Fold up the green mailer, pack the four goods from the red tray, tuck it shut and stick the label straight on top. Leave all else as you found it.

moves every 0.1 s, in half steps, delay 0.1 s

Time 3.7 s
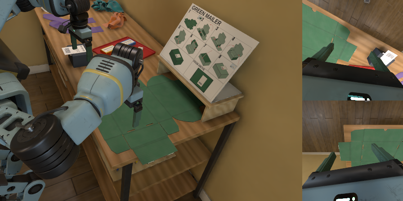C541 R496641391500600500432500574110e463598322 L441642482500600500431500573110e374599517

hold
R500494500 L500494500
R500482500e496478499 L499480498e505506502
R497466499e493460498 L499464498e510502503
R498454501e491448499 L500454500e506488498
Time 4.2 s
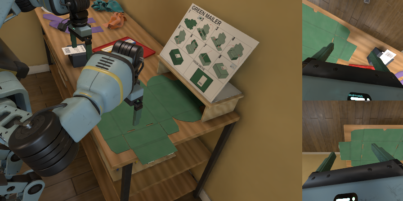C541 R496638391500600501432500574110e463596322 L441638482499600500431500573110e374600517

R500446500e491446503 L500446500502500499500e504478494
R500456500502500499500e492454501 L500456500e502478495
R500464500e496458499 L500464500e501476496
R500460500e496454501 L500460500e501472496
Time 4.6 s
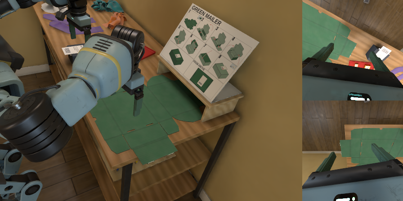C541 R496628390500600501432499574110e461585322 L440628482500600500431500573110e375596516

R500456500e495450504 L502456499e500468494
R500460500e497452503 L500460500e501472496
R502466499e499454503 L500466500e501474496
R503476501498500501500e501458502 L503478501e499478498
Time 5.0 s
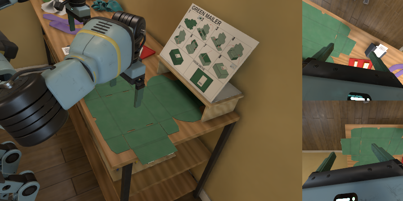C541 R496618390500600501432499574110e460572322 L440618482500600500431500573110e376588514

Re501478504 L503492501498500501500e502494499
Le501508502
L500502500
hold
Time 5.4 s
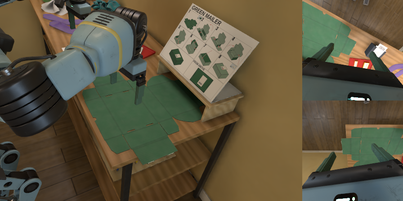C541 R496617391500600500432500574110e460569323 L441617482499600499431500572110e376588514

hold
hold
B500497498
R500500500 B500492493
B499486488
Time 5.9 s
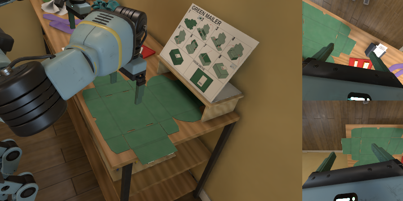C541 R496616390500600500433500574110e460569321 L441617481500600499431500573110e378588513

B499480484
B498474480
B498471477
B498468474
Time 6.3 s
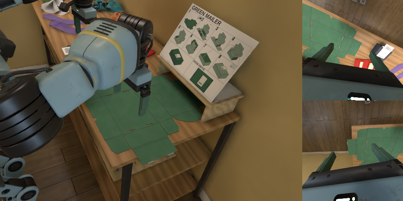C541 R501617377500600500436500577110e461569311 L450617471499600499435500576110e387587506

B498466473
B497466473
B497466473
B498468474
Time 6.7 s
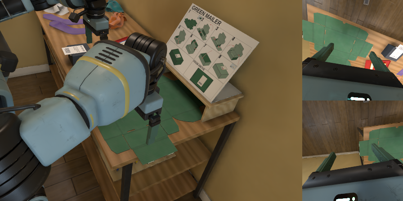C541 R508617352500600500442500582110e462569290 L464617450499600499441500581110e404587491

B498470476
B498474479
B499479483
B499485487
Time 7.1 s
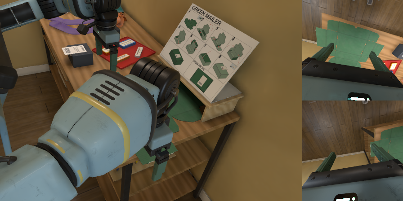C541 R512617330500600501449499586110e462569271 L476617431499600500447500585110e419587475

B499491492
B500496497
hold
hold
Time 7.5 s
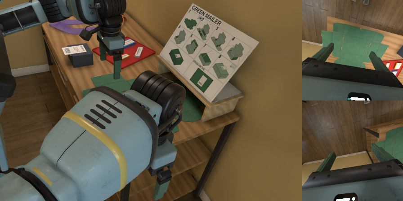C541 R512617322500600501451499587110e461569264 L479617423499600500450500586110e424587470

hold
hold
hold
hold
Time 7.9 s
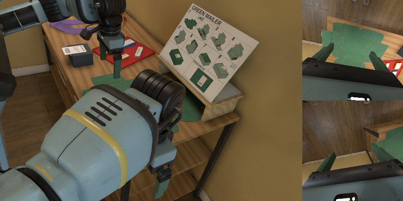C541 R512617322500600500451500587110e461569265 L479617424499600500450500586110e424587470

hold
hold
L501502496498500501500
L501504489494498500500
L502506480489496499500
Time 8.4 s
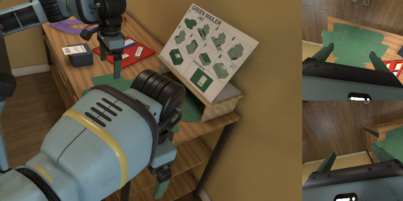C541 R512617322500600500451500587110e461569265 L479617423499600498449501586110e424588470

L502506474484496501500e501506502
L501508466480494503500e501506502
L502506457475492502500e503512501
L502506449470492504500e503520503
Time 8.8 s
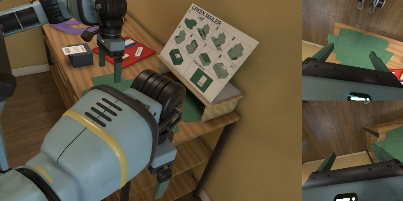C541 R512617322500600500451500587110e461569265 L480619417499599485446512583110e424589470

L502504444466488505500e505524502
L502498438460486507500e505526502
L500492432457484510500e503526503
L501482430454480514500e501526504
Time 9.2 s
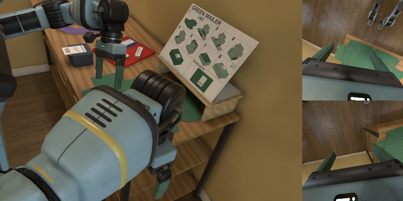C541 R512617322500600500451500587110e462569265 L480619404497591459437530572110e425594471

L501476430449478517500e502532506
L506468430446476521500e502538506
L509456434443474526500e501538504
L513444439439472531500e503538501
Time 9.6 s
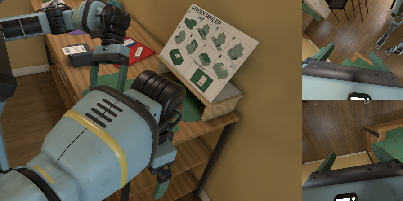C541 R512617322500600500451500587110e462569265 L482613388496568427422543545110e426601471

L519436449436470536500e499540504
L528430463436470543500e497546503
L537424477434468548500e498550501
L546424493432468555500e496548501
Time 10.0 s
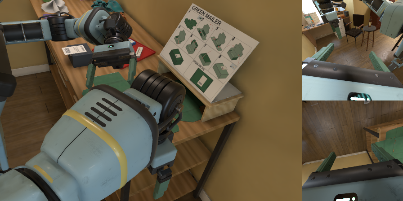C541 R512617322500600500451500587110e461569265 L487598378502526403404529506110e426609472

L555428513430470560500e494548502
L568434532429472564500e494550500
L577450548428472569500e493552498
L585468562428474573500e490554497
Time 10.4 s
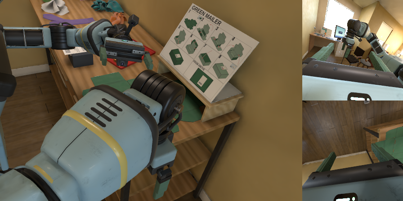C541 R512617322500600500451500587110e462569265 L500583382523480405404478481110e425619472

L590486579425476576500e490554495
L592514589425478578500e488554496
L592540595424478581500e485554494
L585568596427480582500
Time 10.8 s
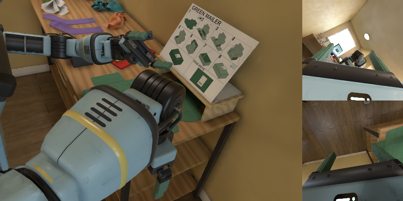C541 R512617322500600500451500587110e461569265 L520583400559457432438422497110e423630471

L578594592427482582500
L565618586425484583500
L550638574425484585500
L533652559431484583500
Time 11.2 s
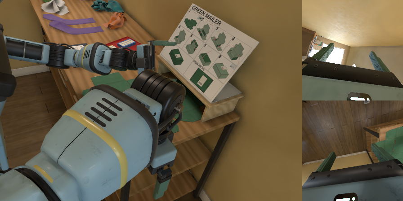C541 R512617322500600500451500587110e461569265 L535605419589474462492410543110e419641469

L519650538437486581500
L512640517447488579500e502504493
L507618502459486577500e516472499
L497598499470484574500e525454500
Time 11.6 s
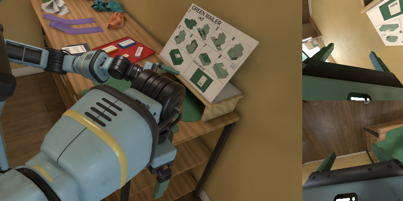C541 R512617322500600500451500587110e461569265 L539637426595518475531447579110e417647467

L487588505478480571500e527446499
L475578513483478567500e525444500
L466566518484474565500e523444499
L459554522487472561500e521448495
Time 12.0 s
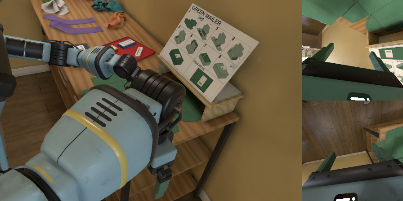C541 R512617322500600500451500587110e461569265 L536655428578560481536482591110e423636467

L451542525492470558500e518450496
L448530528495468553500e515452495
L447520531497468547500e514456493
L448512533498470543500e511458496
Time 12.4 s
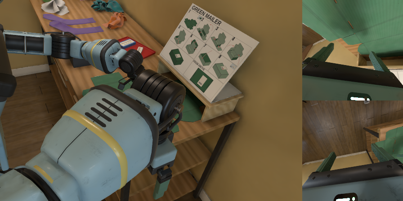C541 R512616322500600500451500587110e461569265 L525664433550586491517501599110e426626467

L447510537499468540500e509464497
L450508545498462539500e506466498
L453510554497460535500e504476501
L457512561498458530500e501484504
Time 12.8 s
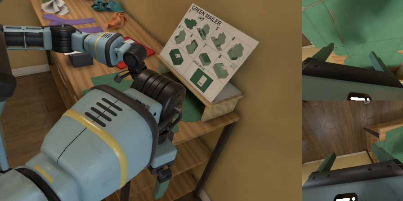C541 R512617322500600500451500587110e461569265 L514666442524597498489504599110e428618467

L463512559498460524500e499488509
L469510553498466520500e497492510
L474508543499472515500e498494507
L479504532498476513500e499496503
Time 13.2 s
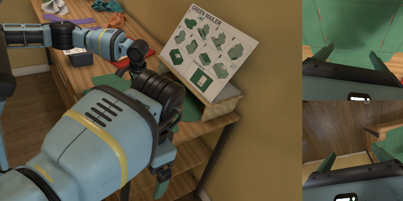C541 R512617322500600500451500587110e461569265 L506669454506600500461502592110e427615469

L485502524499482509500e498496505
L490504514499490504500
L496502508501496502500
hold
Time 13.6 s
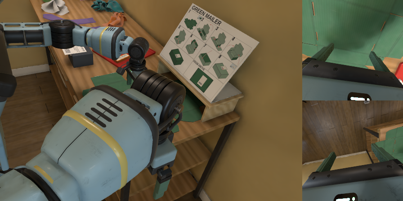C541 R512617322500600500451500587110e461569265 L503669458501600500451500587110e427614470

hold
L500500500
hold
L500518500
L500552500
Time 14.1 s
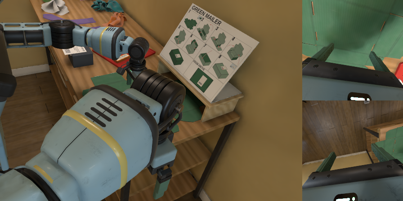C541 R512617322500600500451500587110e461569265 L503669459501600500451500587110e427614470

L500572500
L501566497
L501554497500500500500
L500542500
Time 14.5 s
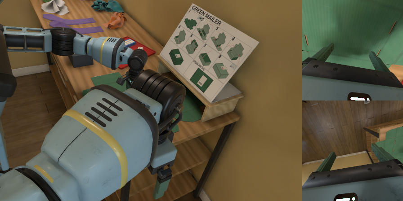C541 R512617322500600500451500587110e461569265 L503683458500600500451500587110e427621468

L500528500
L500512500
hold
hold
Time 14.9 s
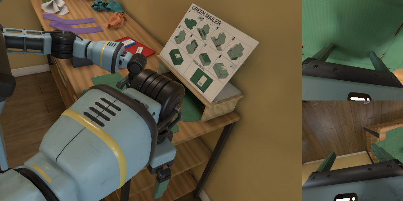C541 R512617322500600500451500587110e461569265 L503687458501600499451501587110e427624467

hold
R502502499
R502506495500504500500
R504514488500508500500
R505520484502510499500
R504526480503512501500
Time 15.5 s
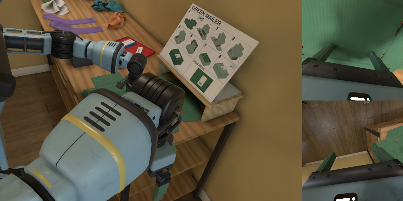C541 R512618321500600500454500589110e461570264 L503687458501600499451501587110e427624467

R504536475503516501500
R504544475503518501500e494536477
R502552476503520501500e494540477
R501560478503522503500e496550476
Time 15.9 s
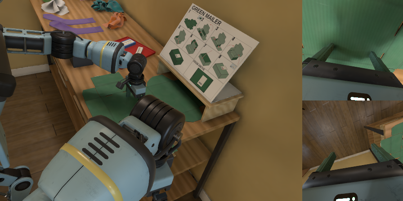C541 R513626316500600503464497593110e460578259 L503687458501600499451501587110e427624467

R499568485505522502500
R496574495505520502500
R494578508506520504500e506570485
R490582520506518504500e513576495
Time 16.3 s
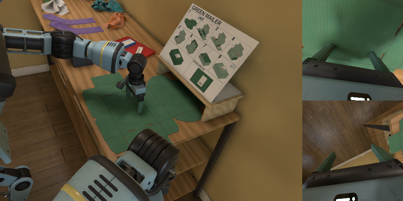C541 R512640313498600506480494598110e460591254 L503687458501600499451501587110e427624467

R487586536506516504500e517586501
R484584552508514504500e520586508
R482578565508510504500e526580521
R477574582508508504500e531580530
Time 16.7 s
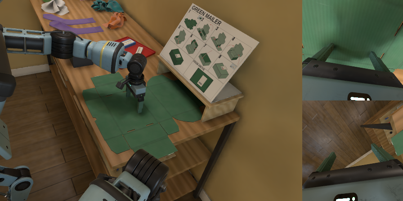C541 R509659320496599511493488599110e463609254 L503687458501600499451501587110e427624467

R474564598508504499500e534576539
R467558606508500499500e538570548
R463546614509498497500e541562558
R457534620509496495500e543554565
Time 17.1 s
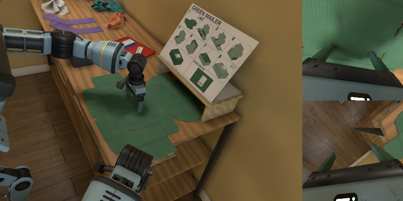C541 R503674341495598517496483598110e471626263 L503687458501600499451501587110e427624467

R451522622510494492500e544544574
R446514622511490490500e544534578
R442508615511488490500e542524581
R439500607511488490500e540512581
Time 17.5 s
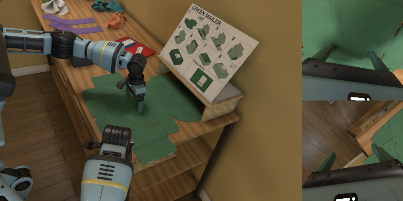C541 R492679368500597524490476597110e481636279 L503687458501600499451501587110e427624467

R439494599511488488500e537506584
R437490589511486488500e533500584
R435490577509486489500e530492581
R438488567509486489500e524486576
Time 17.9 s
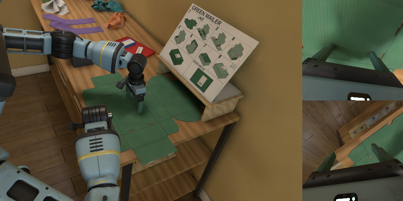C541 R478678390506595532478470593110e490638298 L503687458501600499451501587110e427624467

R442488558509486489500e520482571
R446492546509488489500e516480564
R452494538509488489500e513480557
R458494531508488491500e510478549
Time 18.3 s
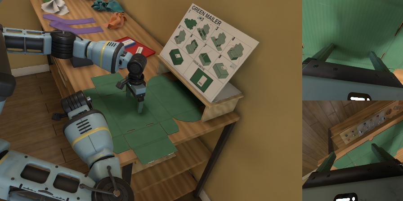C541 R465676403511592538466467588110e494634314 L503687458501600499451501587110e427624467

R463494523504490494500e506480542
R470496517504492494500e504482537
R477498512502494495500e503488528
R484500508501496497500e502490518
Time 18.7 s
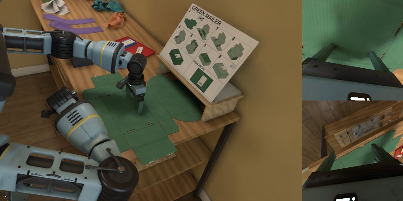C541 R456675409514589543457466584110e496630324 L503687458501600499451501587110e427624467

R493500504501498497500e501492510
R499500503
hold
hold
